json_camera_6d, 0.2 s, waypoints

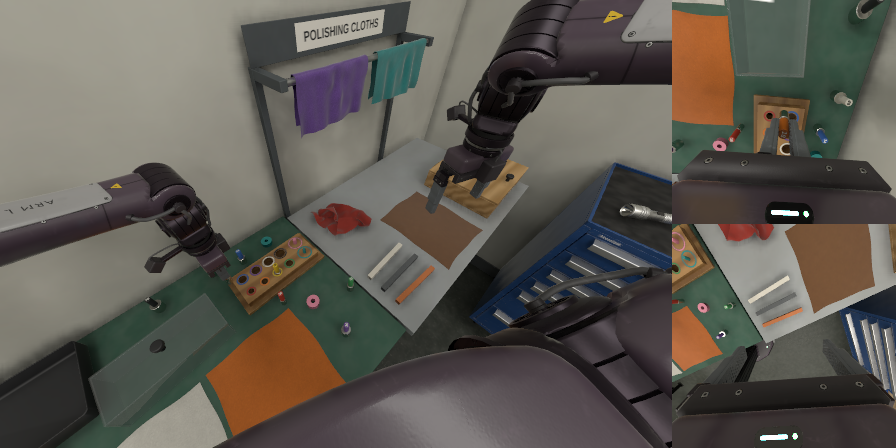R 252 -53 489, 0 66 75, 92 -29 25, 110. L -295 125 597, -1 66 75, -70 -54 47, 14. Base. Camera 681, 0 -66 -75
{"right": {"position": [0.252, -0.053, 0.489], "rotation": [-0.383, -0.696, 0.608, 0.924, -0.288, 0.253], "gripper": 0.110}, "left": {"position": [-0.295, 0.125, 0.597], "rotation": [-0.719, 0.521, -0.460, -0.695, -0.545, 0.469], "gripper": 0.014}, "base": [0.000, 0.000, 0.000]}

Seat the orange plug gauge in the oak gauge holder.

{"right": {"position": [0.252, -0.053, 0.489], "rotation": [-0.383, -0.697, 0.607, 0.924, -0.288, 0.253], "gripper": 0.110}, "left": {"position": [-0.255, 0.115, 0.612], "rotation": [-0.719, 0.523, -0.457, -0.695, -0.545, 0.469], "gripper": 0.000}, "base": [0.000, 0.000, 0.000]}
